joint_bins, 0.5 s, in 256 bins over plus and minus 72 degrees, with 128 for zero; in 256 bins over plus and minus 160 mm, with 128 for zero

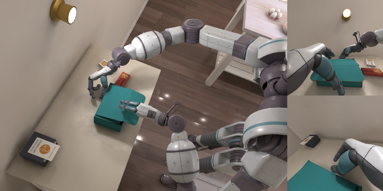R joints 77 29 -83 77 96 -32 34, 765 85 67, -31 67 -67, 94 30 -14, 7, tips 21 39 153, 24 77 155, 9 54 93. L joints 19 40 -42 136 -26 -67 91, 553 92 126, 58 -33 -75, -81 -38 -46, 119, tips 20 18 149, 30 -130 153, 6 -130 155. Torso joints 542. Base. Camera 504 646 1112, 2 -55 -84, -92 -34 20

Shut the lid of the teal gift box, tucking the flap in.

128 128 128 128 128 128 129 14 128 128 128 128 128 128 128 128 128 130 127 130 135 132 120 124 255 129 125 130 128 128 128 128 128 128 128 128 128 128
